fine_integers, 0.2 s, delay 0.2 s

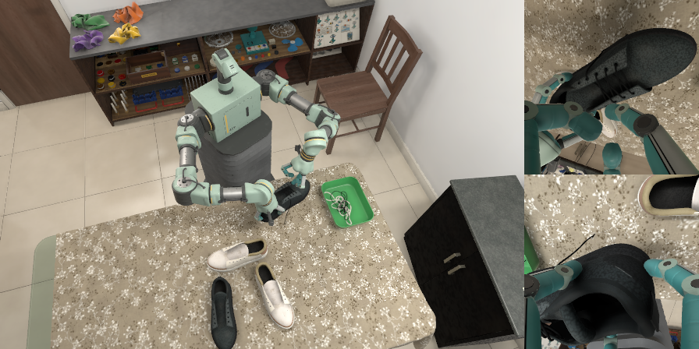R 517 -162 244, -5 19 -98, -83 -55 -7, 88, tips 0 -46 146, 42 25 147, -53 29 146. L 515 -22 328, -2 -36 -93, -2 93 -36, 9, tips 0 0 146, 16 -10 109, -17 -9 108. Base. Camera 994 -568 1564, -41 32 -85, 64 77 -1
51712,-16186,24369,-26338,14062,2011,8753,0,-4593,14619,4225,2452,14660,-5316,2891,14617,51456,-2214,32778,191,-30675,5740,946,0,-27,14644,1628,-986,10870,-1658,-907,10845,0,0,0

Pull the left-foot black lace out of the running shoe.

51721,-16144,24444,-26276,14029,2074,7296,-100,-2203,14027,1676,1107,14065,-1703,504,13816,51047,-2795,32734,184,-30667,5850,980,0,-101,14657,1627,-984,10898,-1668,-907,10836,1,-6,1
